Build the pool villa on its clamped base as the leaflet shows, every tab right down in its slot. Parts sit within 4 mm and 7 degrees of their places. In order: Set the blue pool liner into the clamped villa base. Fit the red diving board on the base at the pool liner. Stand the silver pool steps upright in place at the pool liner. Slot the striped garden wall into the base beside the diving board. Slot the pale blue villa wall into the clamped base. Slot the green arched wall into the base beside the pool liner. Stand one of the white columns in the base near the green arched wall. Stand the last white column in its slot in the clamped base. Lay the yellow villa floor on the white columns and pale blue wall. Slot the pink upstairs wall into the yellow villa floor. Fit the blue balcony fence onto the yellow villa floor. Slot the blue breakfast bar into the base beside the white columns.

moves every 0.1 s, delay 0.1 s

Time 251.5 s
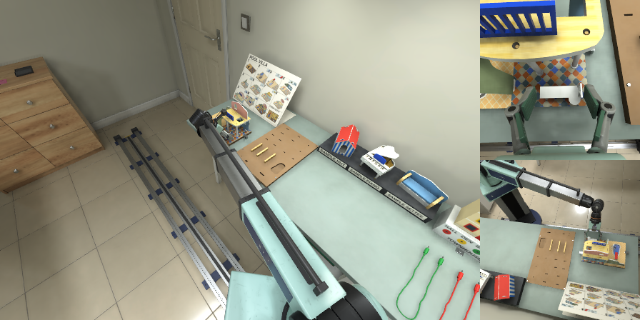C550 R476688459548578540565500424076e460641414

R482466485
R477456481
R475448478
R473445477
R474446478
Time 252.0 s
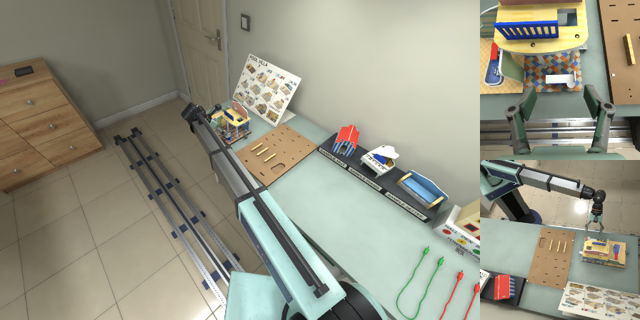C550 R469675453548578540565500424076e454629409

R476451480
R481461483
R486471488
R492483493
hold
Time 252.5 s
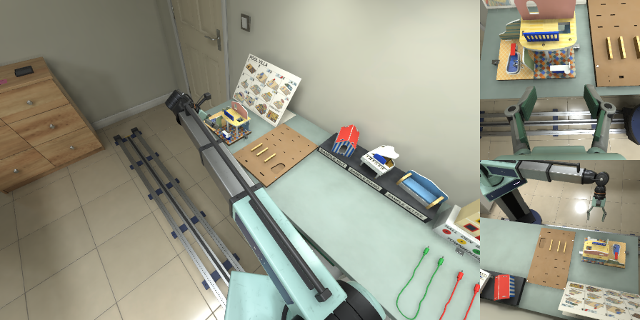C550 R460656446547578540565500424076e446613402

hold
hold
hold
R500500500
hold
